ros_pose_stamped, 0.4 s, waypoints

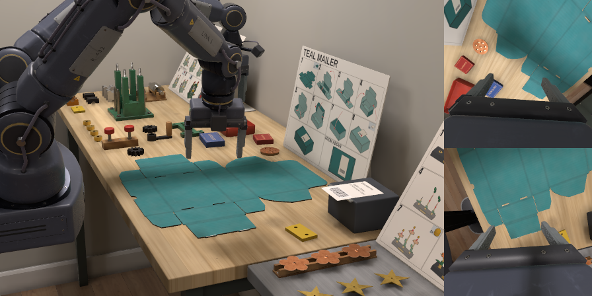R 456 -114 163, 2 23 -97, 98 -21 -3, 100. L 618 228 179, -4 -2 -100, -86 -50 4, 105. Base. Camera 5 -1393 640, 33 89 -33, 94 -34 0
right_pose: {position: {x: 0.4560, y: -0.1145, z: 0.1635}, orientation: {x: -0.774, y: -0.622, z: -0.081, w: 0.084}}
right_gripper: {position: 0.1000}
left_pose: {position: {x: 0.6178, y: 0.2276, z: 0.1786}, orientation: {x: 0.867, y: -0.498, z: -0.014, w: 0.018}}
left_gripper: {position: 0.1050}
base: {forward: 0.0000, left: 0.0000, turn_left: 0.000}

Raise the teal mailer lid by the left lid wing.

right_pose: {position: {x: 0.4586, y: -0.1464, z: 0.0969}, orientation: {x: -0.691, y: -0.711, z: -0.092, w: 0.094}}
left_pose: {position: {x: 0.6815, y: 0.1807, z: 0.0946}, orientation: {x: 0.803, y: -0.595, z: -0.016, w: 0.019}}
base: {forward: -0.0001, left: 0.0001, turn_left: 0.000}
